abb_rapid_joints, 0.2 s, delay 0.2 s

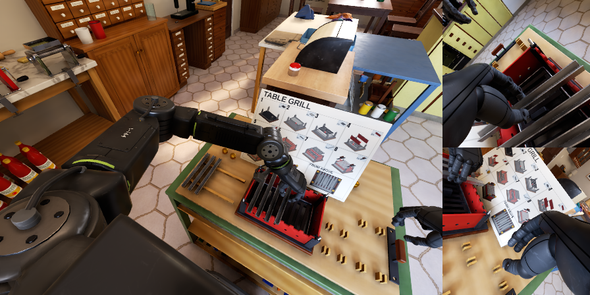R joints 109 86 -121 130 73 -37 14, 434 -261 214, 9 6 -99, 81 58 11, 18, tips 13 24 104, 20 55 106, 6 55 106, -8 34 55, -18 33 49. L joints 75 32 -95 103 88 -45 -23, 440 -16 127, 0 -1 -100, -2 100 -1, 10, tips 12 -28 104, 20 -50 106, 6 -51 105, -9 -36 47, -18 -35 43. Torso joints 733. Base. Head 29 49. Camera 122 37 641, 57 33 -75, 49 -87 0
T_ROB_R: MoveAbsJ [109.0,86.1,-121.0,129.8,73.4,-37.4,13.8], vmax, fine, tool0;
T_ROB_R: g_MoveTo 17.8;
T_ROB_R: Set_thumb [12.5,24.4,104.3];
T_ROB_R: Set_index [19.5,54.9,105.6];
T_ROB_R: Set_middle [5.8,54.6,105.5];
T_ROB_R: Set_ring [-8.4,33.9,55.2];
T_ROB_R: Set_little [-18.2,33.5,49.2];
T_ROB_L: MoveAbsJ [74.9,32.0,-94.8,102.6,88.3,-45.0,-23.0], vmax, fine, tool0;
T_ROB_L: g_MoveTo 10.0;
T_ROB_L: Set_thumb [12.5,-27.7,104.4];
T_ROB_L: Set_index [19.9,-49.8,105.6];
T_ROB_L: Set_middle [5.5,-50.7,105.3];
T_ROB_L: Set_ring [-8.8,-35.6,46.8];
T_ROB_L: Set_little [-18.2,-35.3,42.8];
Set_torso [733.5];
Set_base [0.0,0.0,0.0];
Set_head [29.5,48.7];

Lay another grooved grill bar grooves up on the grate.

T_ROB_R: Set_thumb [12.6,24.3,104.3];
T_ROB_R: Set_middle [5.8,54.0,105.5];
T_ROB_R: Set_ring [-8.4,33.8,54.4];
T_ROB_R: Set_little [-18.4,33.7,48.5];
T_ROB_L: MoveAbsJ [73.3,32.8,-94.7,102.6,87.5,-42.7,-22.9], vmax, fine, tool0;
T_ROB_L: g_MoveTo 0.0;
T_ROB_L: Set_thumb [13.6,-37.0,101.6];
T_ROB_L: Set_index [18.9,-44.0,103.7];
T_ROB_L: Set_middle [5.0,-46.6,103.0];
T_ROB_L: Set_ring [-9.0,-35.8,46.4];
T_ROB_L: Set_little [-17.9,-35.3,42.8];
Set_base [0.1,0.0,0.0];
